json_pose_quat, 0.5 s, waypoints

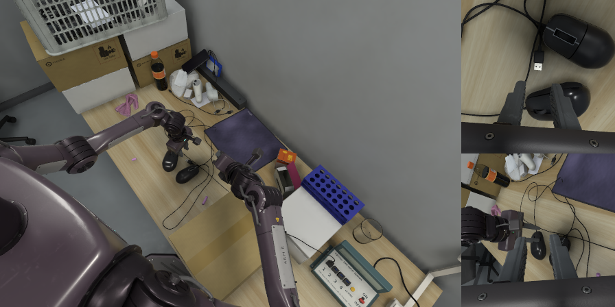R 519 -72 300, 49 64 -58, 19 -74 -65, 26. L 562 152 90, 6 0 -100, -100 0 -6, 28. Base. Camera 122 -309 1080, 46 24 -85, 51 -86 3
{"right": {"position": [0.519, -0.072, 0.300], "rotation": [0.364, -0.890, 0.004, -0.276], "gripper": 0.026}, "left": {"position": [0.562, 0.152, 0.090], "rotation": [0.021, -0.705, 0.708, -0.022], "gripper": 0.028}, "base": [0.000, 0.000, 0.000]}

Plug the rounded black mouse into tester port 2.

{"right": {"position": [0.520, -0.072, 0.276]}, "left": {"position": [0.567, 0.151, 0.068]}}
